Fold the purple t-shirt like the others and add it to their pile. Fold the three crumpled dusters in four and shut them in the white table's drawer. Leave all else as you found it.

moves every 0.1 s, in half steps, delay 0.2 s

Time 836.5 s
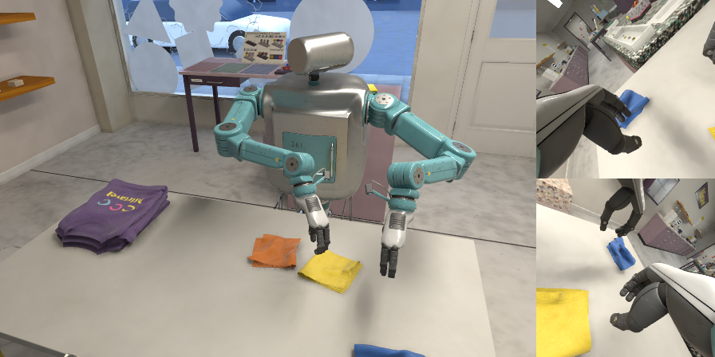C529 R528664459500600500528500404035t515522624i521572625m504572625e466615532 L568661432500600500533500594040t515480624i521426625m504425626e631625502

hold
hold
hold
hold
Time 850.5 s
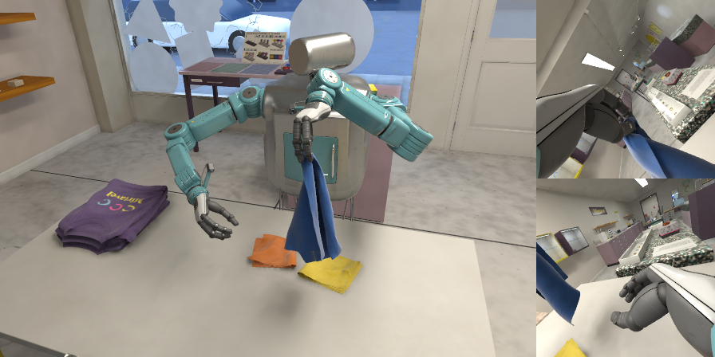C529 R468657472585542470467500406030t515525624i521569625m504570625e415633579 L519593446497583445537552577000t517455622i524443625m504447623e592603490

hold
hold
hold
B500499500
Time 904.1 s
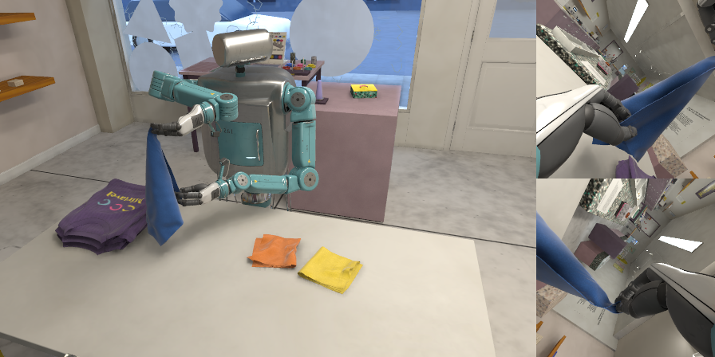C529 R417596511400506505495497400000t514543624i522550625m503548625e410583575 L421656518400492497497500600001t515461624i521445625m504446625e529679578

L500500500t500495500i500506499m500506500
Li500507498m500503499
Lt502482494i498513495m501507496
Lt504469486i497521490m501511493
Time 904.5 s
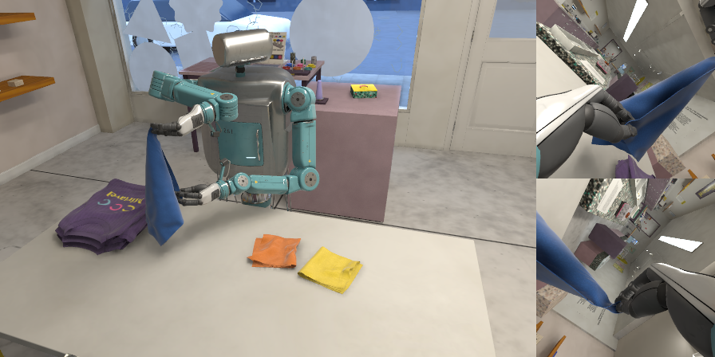C529 R417596511400506505495497400000t514543624i522550625m503548625e410583575 L421656518400492497497500600000t515462625i522447626m504449626e529679578

Lt505461480i496526487m501514492
hold
hold
hold
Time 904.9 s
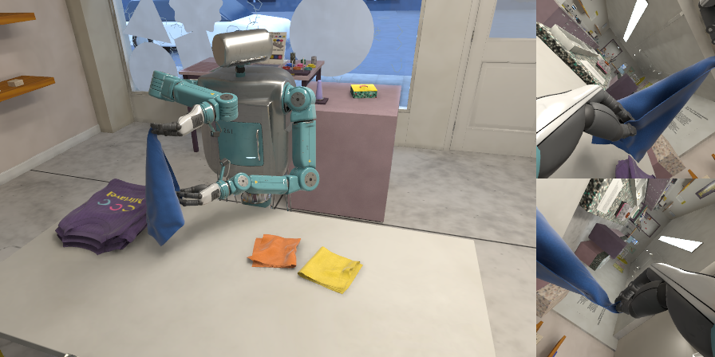C529 R417596511400506505495497400000t514543624i522550625m503548625e410583575 L421656518400492497497500600000t513459625i522449626m504451626e529679578

hold
hold
hold
hold
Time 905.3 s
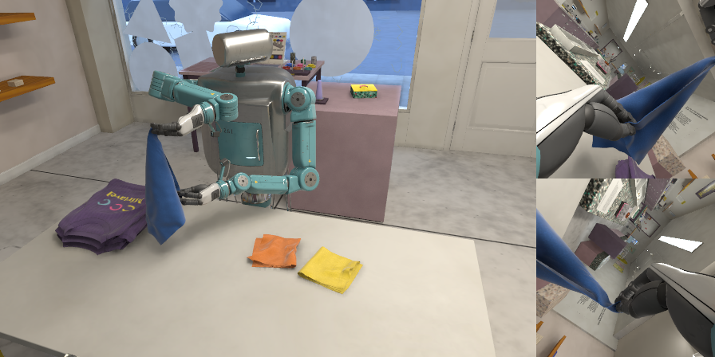C529 R417596511400506505495497400000t514543624i522550625m503548625e410583575 L421656518400492497497500600000t513459625i522450626m505451626e529679578

hold
hold
hold
hold
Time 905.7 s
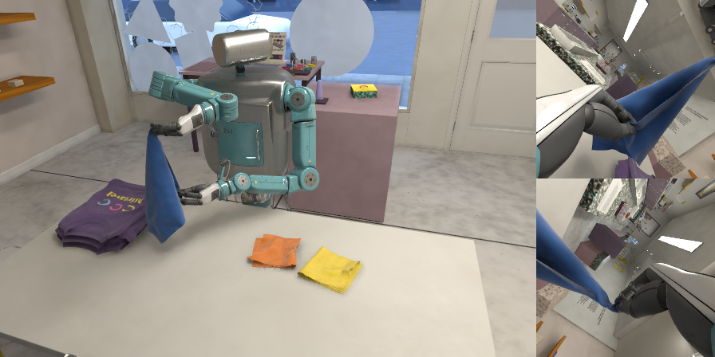C529 R417596511400506505495497400000t514543624i522550625m503548625e410583575 L421656518400492497497500600000t513459625i522450626m505451626e529679578

hold
hold
hold
R492498500496500488500e480508501 L512494490496500492500
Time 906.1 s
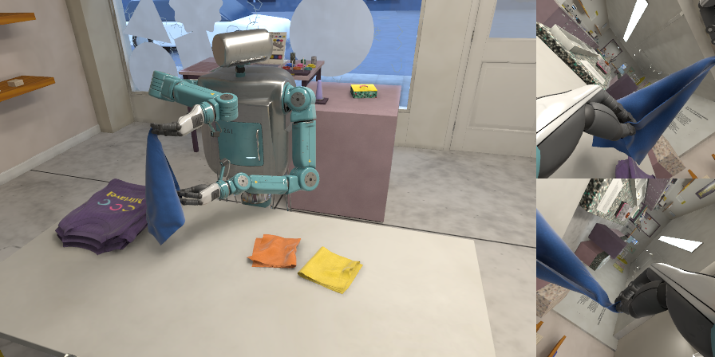C529 R417596511400506505495497400000t514543624i522550625m503548625e410583575 L421656518400492497497500600000t513459625i522450626m505451626e529679578

R482498499491498476500 L525488483495500482500
R476500497489498472500 L531486477493500476500
R478500499489500472500 L531484479493500476500
R480500499489500472500 L531484479493500478500e550450442
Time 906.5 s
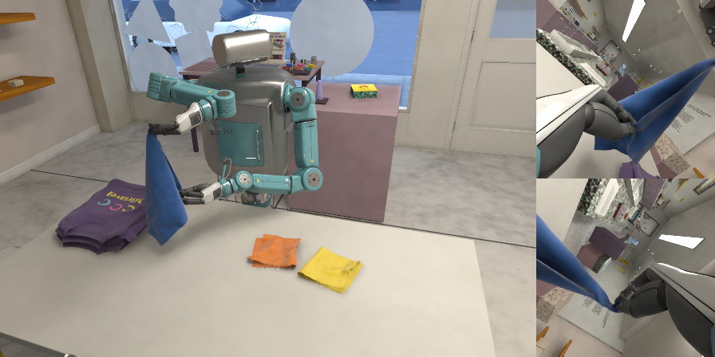C529 R415596511401515504495495400000t514543624i522550625m503548625e406584575 L424655516400498497497502600000t513459625i522451625m505450626e533677573

R480502497489498472500 L531484479493500478500e546446446
R478502497489498472500 L529482479493500476500e540446451
R478504499489500472500 L527482479493500476500
R480506499489500472500 L527478479493500478500
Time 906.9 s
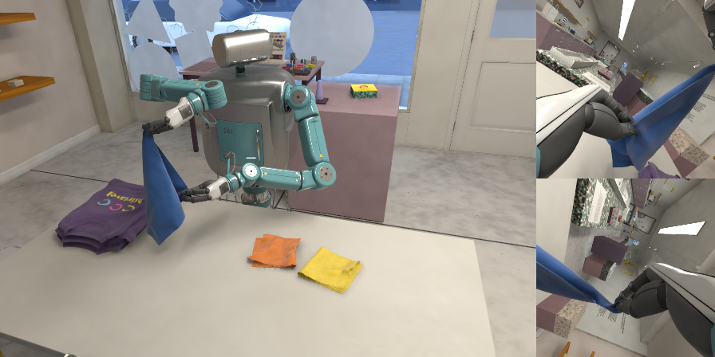C529 R410597510408538500494486401000t514543624i522550625m503548625e397585577 L431652511401517497498509600000t513458625i522451625m505450626e545664558

R482508499489498472500 L527478479493500478500
R480508499489498472500e462504511 L525478479493500476500
R480508499489498472500e462502513 L525476479493500476500
R482508499489500472500 L525476481493500478500
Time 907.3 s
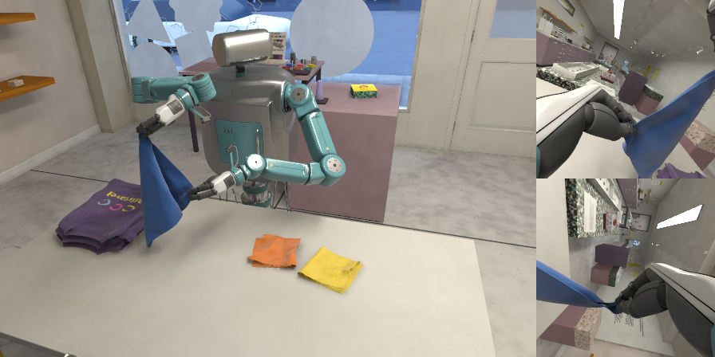C529 R406600510418557495491480402000t514543624i522550625m503548625e389587578 L437648506406533495500514599000t513459625i522451625m505451626e551653550

R484510497489500472500 L523476481495500478500
R484510497487498472500 L521472479495500476500
R484514499489498472500 L521472481493500476500
R484514499489498472500 L521474481493500478500
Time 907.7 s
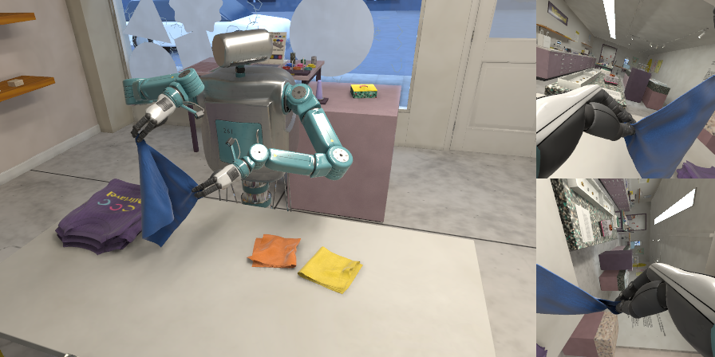C529 R403602509430570490488474404000t514543624i522550625m503548625e383589580 L442644503412546493502519598000t513458625i522451625m505451626e554646546

R484516497489500472500 L521474481493500478500e507448480
R486516498489500472500 L519472481493500476500
R486516498489498472500 L517470481493500476500
R488518498489498472500 L515470480493500476500
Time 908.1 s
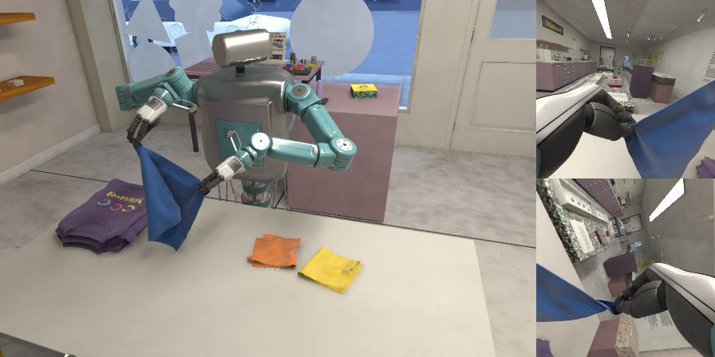C529 R400606509448584482482469407000t514543624i522549625m503548625e374596584 L447639498422562490506524597000t513458625i522451625m505451626e556632540

R488520498489498472500 L515470480493500478500
R488520498489498472500 L515470482493500478500
R488520498489500472500e469530521 L513468482493500476500
R492520498489500472500e473528521 L511468482493500476500
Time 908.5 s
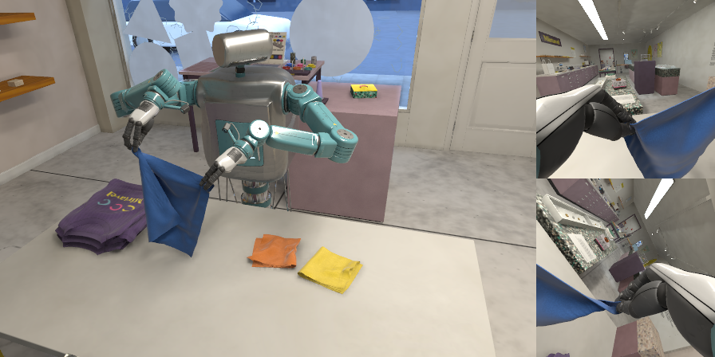C529 R399609508465590475477466409000t514543624i522549625m503548625e369601586 L450633494432572487510527596000t513458625i522451625m505451626e555626538

R492522496489498472500e473532523 L511468482493500478500
R494524496487498472500 L509466484493498478500
R494526496489500472500 L509466484493498476500
R494524496489498472500 L507466482493500476500
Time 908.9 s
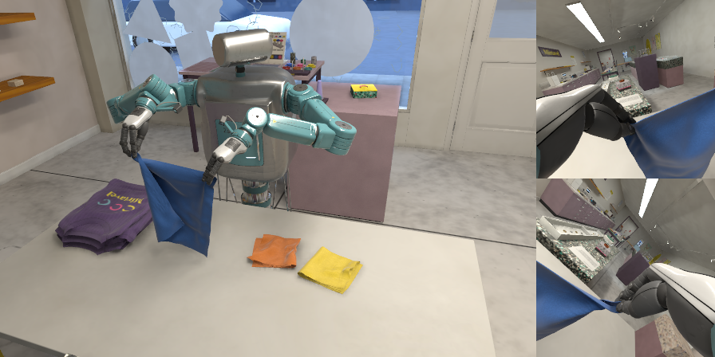C529 R398615507487593466470464412000t514543624i522549625m503548625e362609592 L454626489447583482515531594000t513458624i522451625m505451625e551616535

R494522496489498474500 L507470484493500480500
R496514498493500484500 L506480490496500488500
R498506500
hold
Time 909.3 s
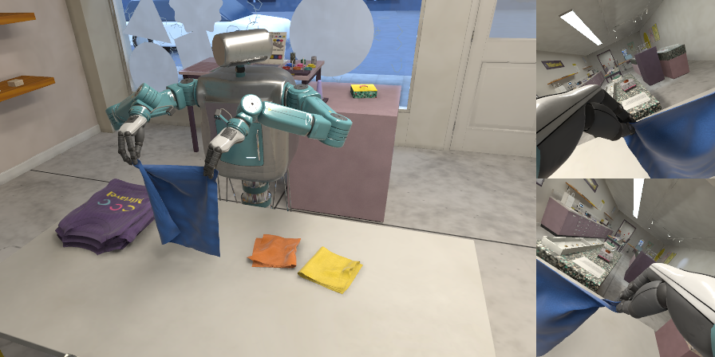C529 R397619506505591459463463415000t514543624i522549625m503548625e359616596 L455620486461589477520532592000t513458624i522451625m505451625e547610533

hold
L500500500
L500500500498500500500
hold
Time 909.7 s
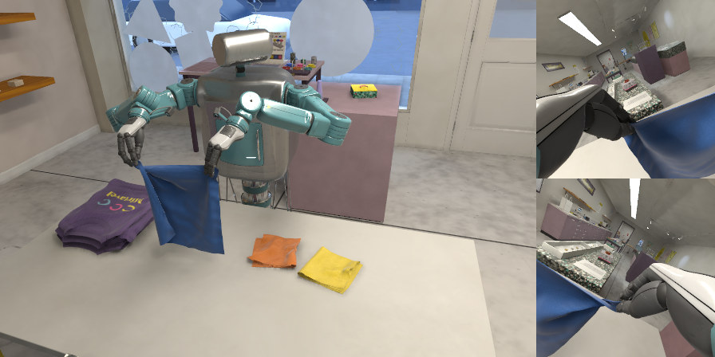C529 R398620506506591458463463415000t514543624i522549625m503548625e359617596 L456619486461589478520532593000t513458624i522451625m505451625e547610533

hold
hold
hold
hold
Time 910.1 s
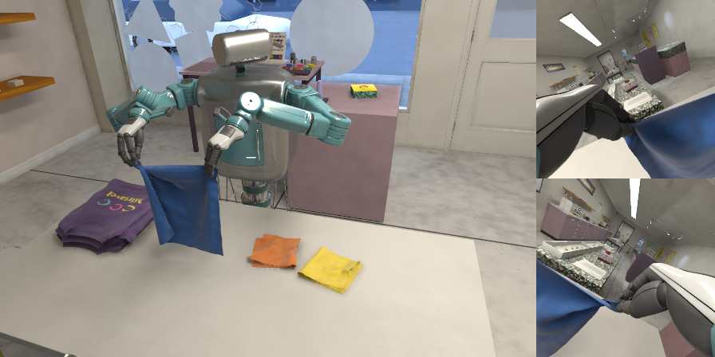C529 R397620506506591458463463415000t514543624i522549625m503548625e359617596 L456620486462589477520533592000t513458624i522451625m505451625e547610533

hold
hold
hold
hold
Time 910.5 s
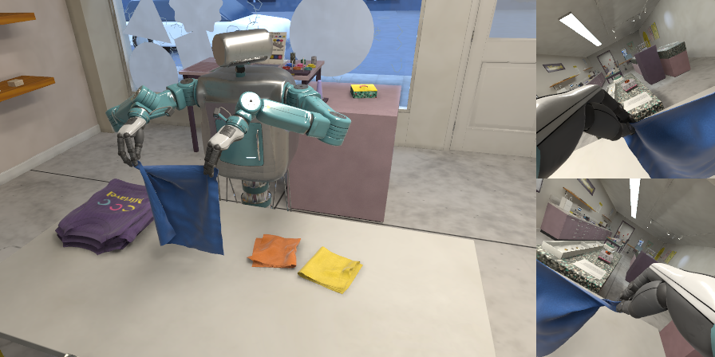C529 R397620506506591458463463415000t514543624i522549625m503548625e359617596 L456620486462589477520533592000t513458624i522451625m505451625e547610533

hold
hold
hold
R504512502500498490500 L500488502496500488500
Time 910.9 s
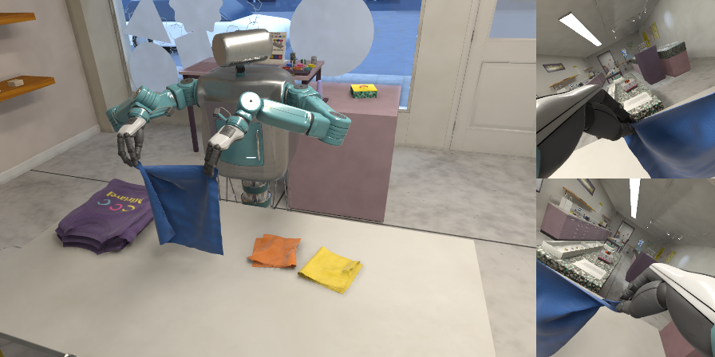C529 R397620506506591458463463415000t514543624i522549625m503548625e359617596 L456620486462589477520533592000t513458624i522451625m505451625e547610533

R508526502501498480500 L500478506491500476500
R508532502501498476500 L496474510489500470500
R510532502501496476500 L496476510489500470500
R512532502501496476500 L496476510489500470500
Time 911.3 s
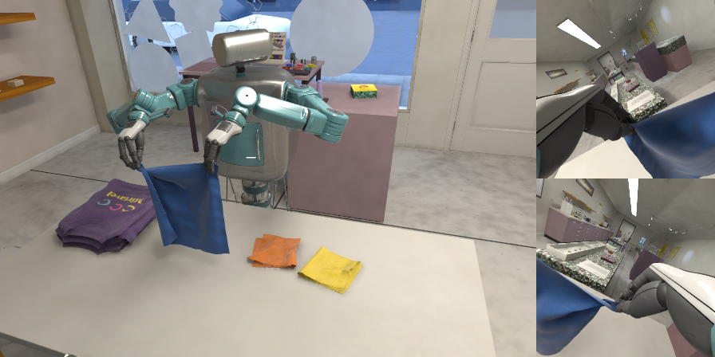C529 R399623506515590458460467414000t514543624i522549625m503548625e358619597 L456617487472592473524534591000t513458624i522451625m505451625e545607533

R512532502501496476500 L496476510489500470500e468460499
R514530502501496476500 L494476510491500472500e468458501
R514528502501496478500 L494478510491500472500
R516530501499496478500e495522516 L492480510489500470500
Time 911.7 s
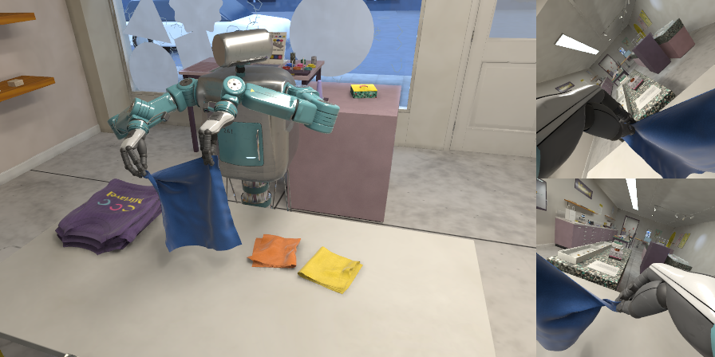C529 R402630506532586460458475413000t514543624i522549625m503548625e357626600 L456612488493594466532535588000t513458624i522451625m505451625e538599532

R516530501499496476500 L492480512489500470500
R516528501501496476500 L490480512489500472500
R518528501501496476500 L490482510489500472500
R520528501499494478500 L490484512489500470500
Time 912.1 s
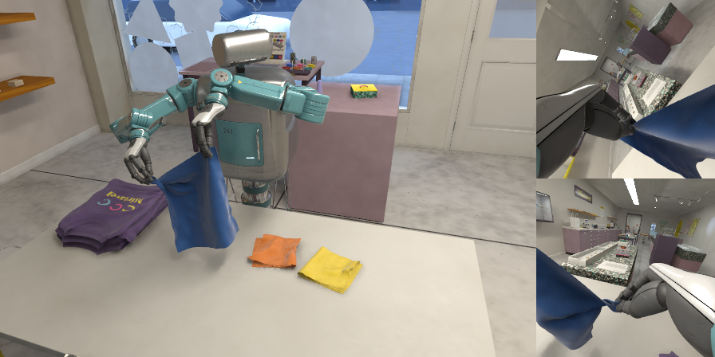C529 R406636507547579461457482412000t514543624i522549625m503548625e356631603 L455607490513590458539534586000t513458624i522451625m505451625e531592533

R520528501499494478500 L490484512489500470500
R520526499499494476500 L488484514489500470500
R522526499497494476500 L486486512489500472500
R522526499497494478500 L486486512489500472500
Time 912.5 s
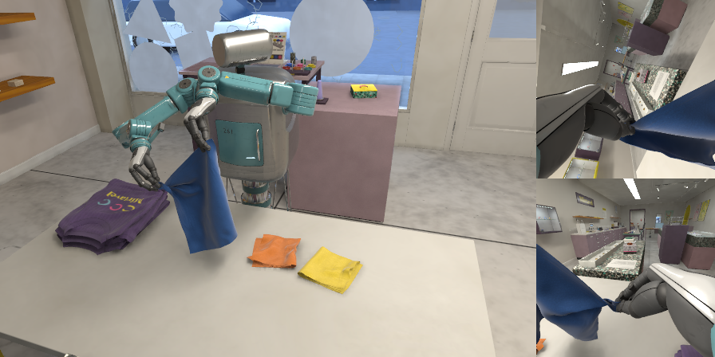C529 R411641507561570463458489410000t514544624i522549625m503548625e357637606 L454603492531581451546532583000t513458624i522451625m505451625e523586534

R522526499499494478500 L486488514491500470500
R524524497499492478500 L486488514491502470500
R526524497497492478500 L486490514489502470500e465478517
R528522497497494478500 L484490511489500472500e465478519
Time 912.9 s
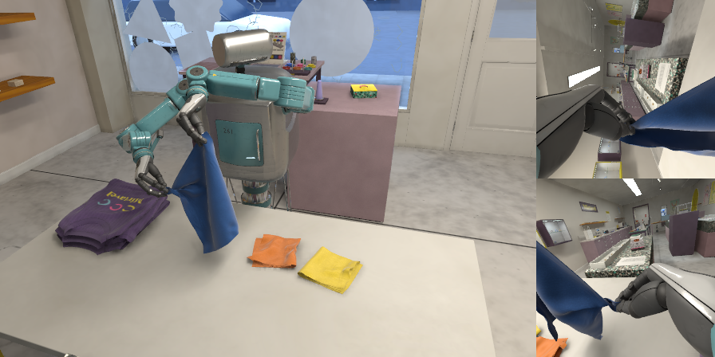C529 R417647506575557466462495408000t514544624i522549625m503548625e359644608 L451600495550567445554526580000t513458624i522451625m505451625e512581538

R526522499497494478500 L484492513489500472500
R524522499497492478500 L486492514489500470500m500513493
R522520497497492480500t506533482 L486494512491502472500
R516514499498496486500t505524488i497483492m502494495 L490496506495502482500
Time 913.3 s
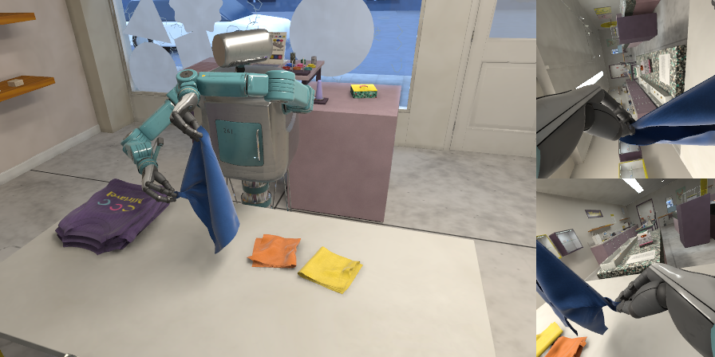C529 R423651506585543469466499406000t514544624i522549625m503548625e362649609 L448597498562550440559520578000t513458624i522451625m505451625e505578542

R508508500t503510496i499494497m501499498 L496496504498500494500
Rt501494500i500509501m501509500
Rt501490501i500511501m500511500
R500502500t501489500i498511499m500511499
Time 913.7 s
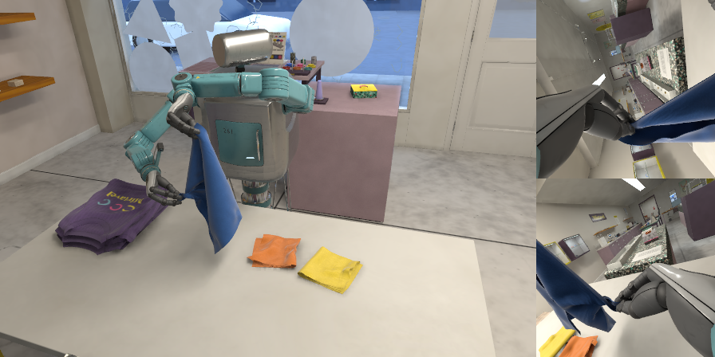C529 R425652506588537470468500405000t514543624i522551626m504551626e364651609 L447596499566543438561518577000t513458624i522451625m503451625e502577543

Rt500492500i498506499m500506500
Rt500498500i499501499m500501500
Rt500498500i500501500m500501500
hold
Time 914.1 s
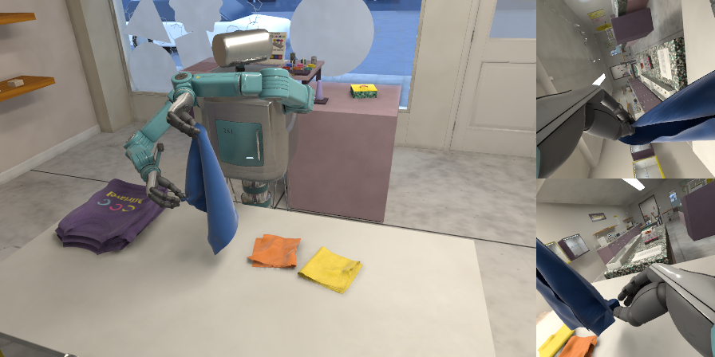C529 R425653506588537470468500405013t515533624i520561625m504561625e364651609 L447596499566543438561518577000t513458624i522451625m503451625e502577543

Rt500497500i500503500m500503500
hold
Rt500497500i500503500m500503500
R496502500t500497500i500503500m500503500
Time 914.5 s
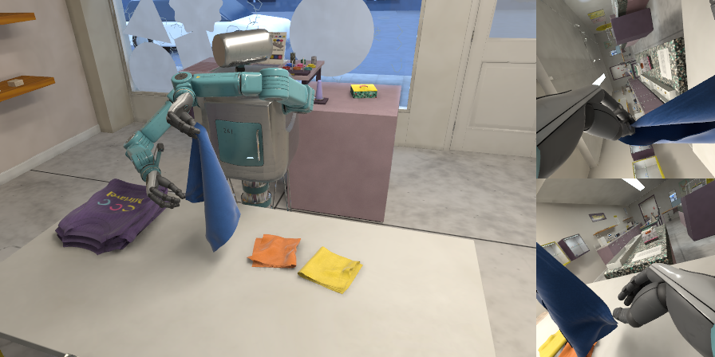C529 R425653506588537470468500405017t515531624i521563625m504563625e364651609 L447596499566544438561518577000t513458624i522451625m503451625e502577543

R490504502t500497500m500503500
R476510503498500496500t500497500i500503500m500503500
R462516505498500494500t500497500m500503500
R452520506498500492500m500502500
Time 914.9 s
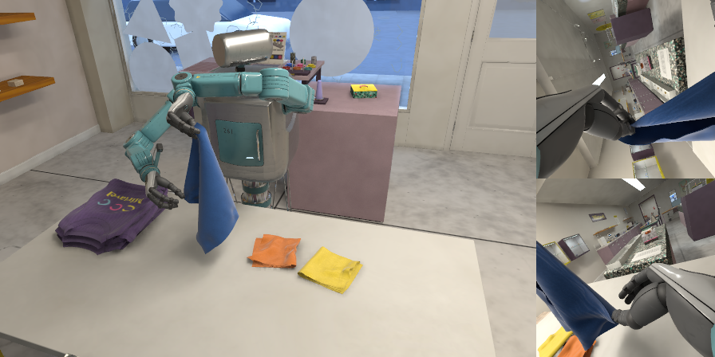C529 R423654506588536470468500405024t515528624i521566625m504567625e363651611 L447596499566544438561518577000t513458624i522451625m503451625e502577543

R452520508496500492500
R468514505498500494500
hold
hold
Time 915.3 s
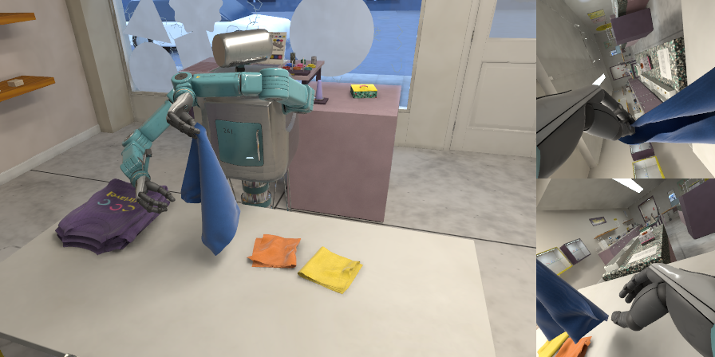C529 R414657507590531469468500405027t515526624i521568625m504568625e361651614 L447596499566544438561518577000t513458624i522451625m503451625e502577543

hold
hold
hold
hold
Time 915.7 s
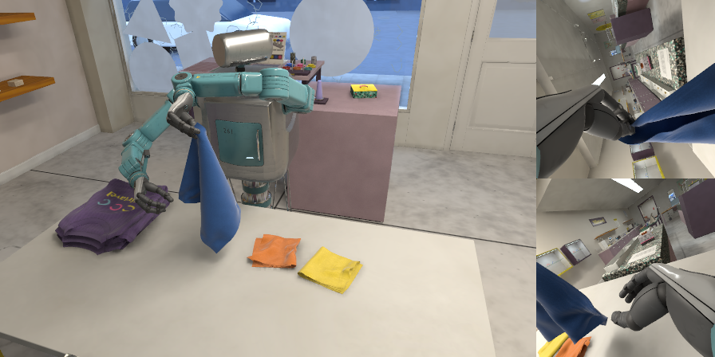C529 R414657507590531470468500405028t515526624i521568625m504568625e360652615 L447596499566544438561518577000t513458624i522451625m503451625e502577543

hold
hold
hold
hold
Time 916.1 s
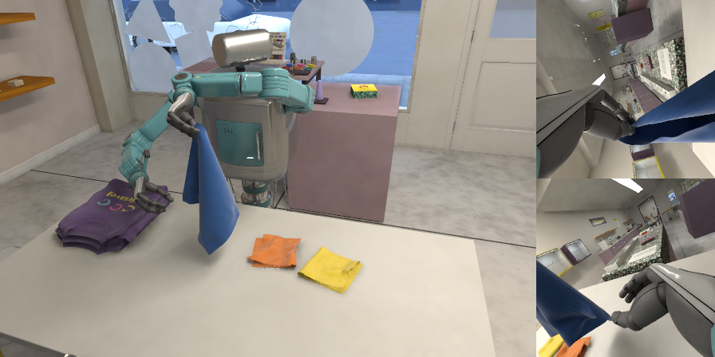C529 R414657507590531470468500405028t515526624i521568625m504568625e360652615 L447596499566544438561518577000t513458624i522451625m503451625e502577543

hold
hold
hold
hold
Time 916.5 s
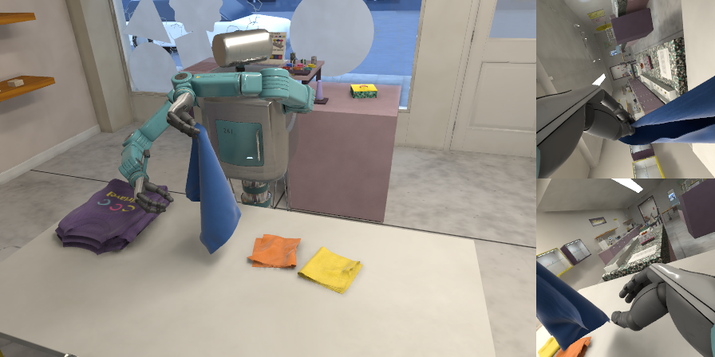C529 R414657507590531470468500405028t515526624i521568625m504568625e360652615 L447596499566544438561518577000t513458624i522451625m503451625e502577543

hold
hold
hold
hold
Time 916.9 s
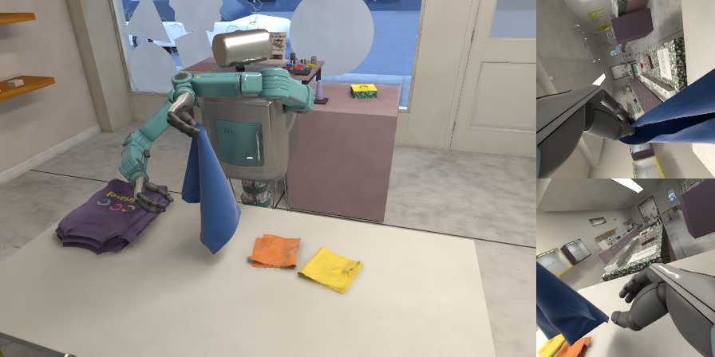C529 R414657507590531470468500405028t515526624i521568625m504568625e360652615 L447596499566544438561518577000t513458624i522451625m503451625e502577543

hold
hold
R508502502498494496500
R516502503496490490500e510508494
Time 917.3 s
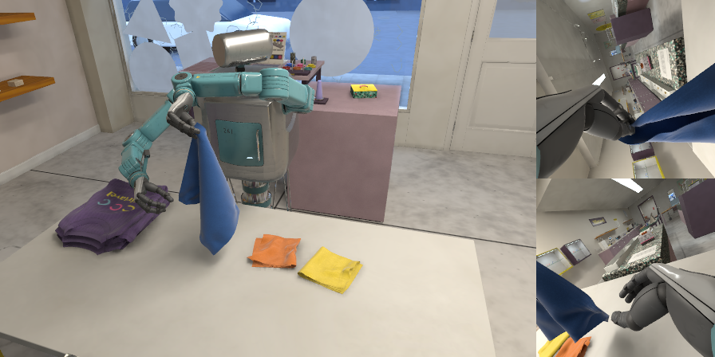C529 R414657507590531470468500405028t515526624i521568625m504568625e360652615 L447596499566544438561518577000t513458624i522451625m503451625e502577543

R518502503496488488500
R518502503496488488500
R518504503498488488500
R520502503498488488500
